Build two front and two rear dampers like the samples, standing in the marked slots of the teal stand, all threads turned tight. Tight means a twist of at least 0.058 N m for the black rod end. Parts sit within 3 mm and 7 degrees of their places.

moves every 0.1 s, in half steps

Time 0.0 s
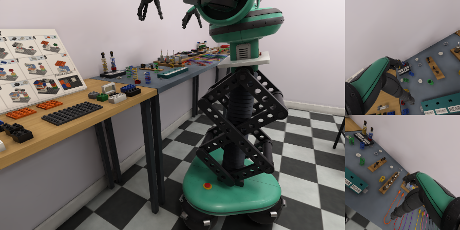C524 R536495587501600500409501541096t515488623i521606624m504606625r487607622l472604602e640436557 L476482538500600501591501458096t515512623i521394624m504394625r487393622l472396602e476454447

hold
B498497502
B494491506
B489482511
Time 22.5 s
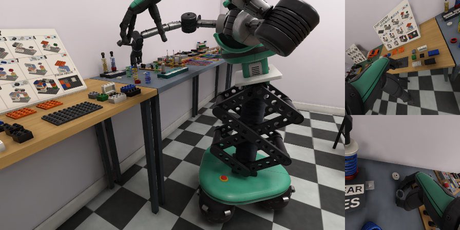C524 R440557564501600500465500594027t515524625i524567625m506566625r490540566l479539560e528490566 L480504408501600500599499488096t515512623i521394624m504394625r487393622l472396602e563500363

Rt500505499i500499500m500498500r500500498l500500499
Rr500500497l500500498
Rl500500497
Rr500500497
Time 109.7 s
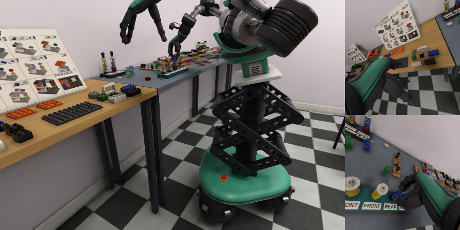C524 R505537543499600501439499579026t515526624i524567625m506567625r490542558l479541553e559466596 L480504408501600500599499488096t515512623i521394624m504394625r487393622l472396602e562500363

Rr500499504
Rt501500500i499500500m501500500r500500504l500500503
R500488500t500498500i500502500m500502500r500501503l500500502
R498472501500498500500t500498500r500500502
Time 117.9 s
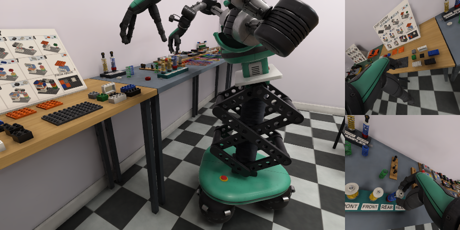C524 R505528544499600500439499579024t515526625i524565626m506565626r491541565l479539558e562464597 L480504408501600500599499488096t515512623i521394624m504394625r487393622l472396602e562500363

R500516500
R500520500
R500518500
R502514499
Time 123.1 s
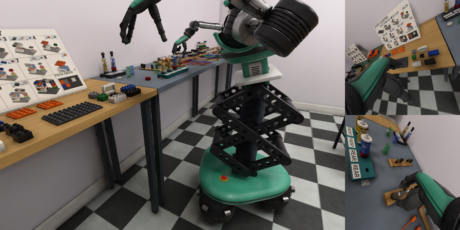C524 R516542591501600500402501481031t515524625i524570625m506570625r491541566l479539560e622501610 L480504408501600500599499488096t515512623i521394624m504394625r487393622l472396602e562500363

R500512500t500506500i500495500m500495500
Rt500505500i500495500m500495500
Rt500505500i500495500m500495500
Rt500505500i500495500m500495500
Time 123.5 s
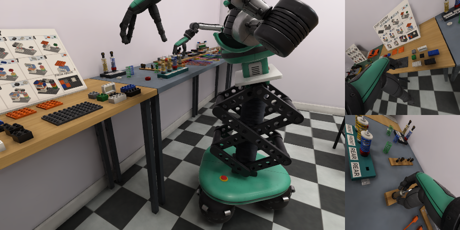C524 R516543591501600500402500481017t515531625i524563626m506563625r491541566l479539560e622501610 L480504408501600500599499488096t515512623i521394624m504394625r487393622l472396602e562500363

Rt500505500i500495500m500495500
Rt500500499i500494500m500500499
Rt500506498i499497499m500497499r500500499l500500499
Rt501513496i499496498m499495498r499500497l500500497
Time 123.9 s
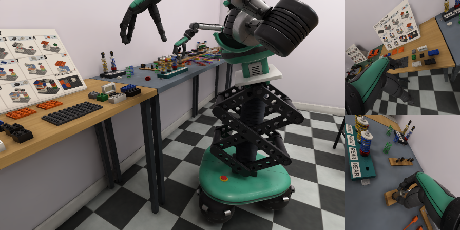C524 R516543591500600500402500481014t515531625i524559626m507561625r491541566l479539560e622501610 L480504408501600500599499488096t515512623i521394624m504394625r487393622l472396602e562500363

Rl501500497
R500498500r500500497
R500488500t501511497m500495498r500500497l501501497
R500476500500502500500t501510497i499495498
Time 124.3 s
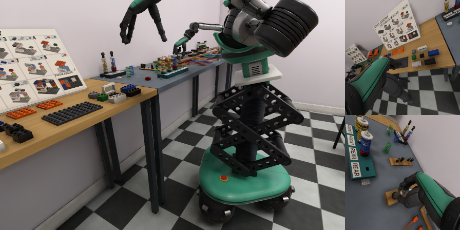C524 R516543591500600500402500481013t515533624i524560626m506561626r490541562l479539556e622501610 L480504408501600500599499488096t515512623i521394624m504394625r487393622l472396602e562500363

R500462500500508500500r500500497l500500498
R500450497500514500500r500500497l500500498
R501444494500524500500
R501444492500534500500r500501497l500501498
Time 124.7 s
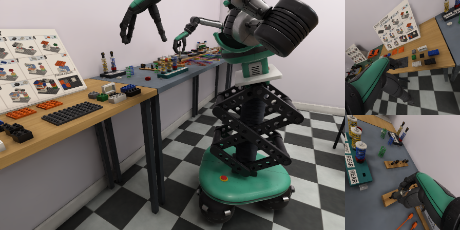C524 R516533591500600500400500492013t515533624i524560625m506561626r490540559l479540553e621500610 L480504408501600500599499488096t515512623i521394624m504394625r487393622l472396602e562500363

R499446486500538500500
R497448480500538500500t501512496i499494498m500494497l500501498
R497450472500538500500t501514496m500493497r500501499
R497454467499538498500i499493498l500501499
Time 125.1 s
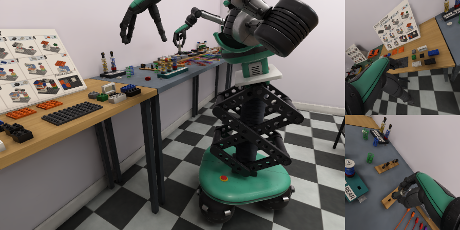C524 R516523587500600500402500519012t515533624i524560625m506561625r490542557l478541551e617496612 L480504408501600500599499488096t515512623i521394624m504394625r487393622l472396602e562500363

R499460458499538498500r499501499
R498466454502538499500r499501499
R497474450502538499500
R496482448500538500500e439446499
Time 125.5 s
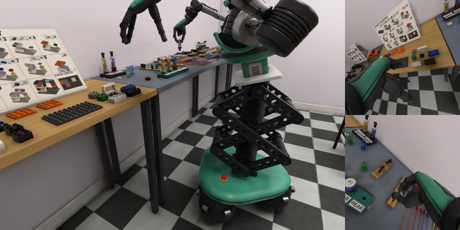C524 R515516579501600500409501542012t515533624i524560625m506561625r490543556l478542551e605488614 L480504408501600500599499488096t515512623i521394624m504394625r487393622l472396602e562500363

R497494447500538500500e438442494 Le503496500
R497504447500538500500
R497516447500538500500
R498526451499538498500
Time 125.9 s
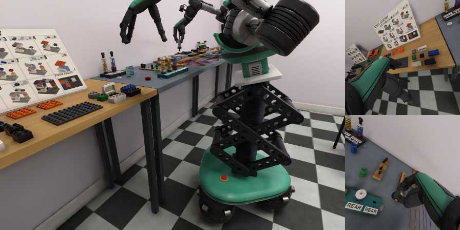C524 R514516567501600501427500568012t515533624i524560625m506561625r490543556l478542551e591476612 L480504408501600500599499488096t515512623i521394624m504394625r487393622l472396602e563500363

R497536460499538498500
R497542467500538500500
R499548473500538500500e436480476
R500550480500538500500e442486476
